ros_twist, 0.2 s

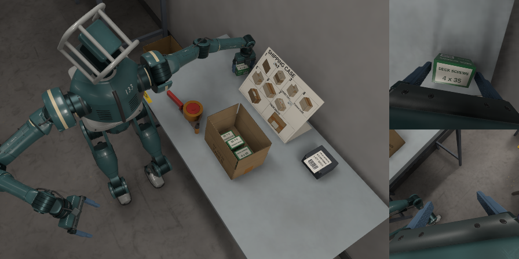R 459 -276 231, 33 47 -82, 82 -57 0, 104. L -40 798 33, 0 0 -100, 21 98 0, 104. Base. Camera 936 -139 1443, -45 28 -85, 50 86 2

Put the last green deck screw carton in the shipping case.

right_twist: {linear: {x: 0.000, y: 0.000, z: 0.000}, angular: {x: 0.00, y: 0.00, z: 0.00}}
right_gripper: {position: 0.104}
left_twist: {linear: {x: 0.001, y: 0.001, z: -0.002}, angular: {x: 0.00, y: 0.00, z: 0.00}}
left_gripper: {position: 0.070}
cmd_vel: {linear: {x: 0.000, y: 0.000}, angular: {z: 0.00}}
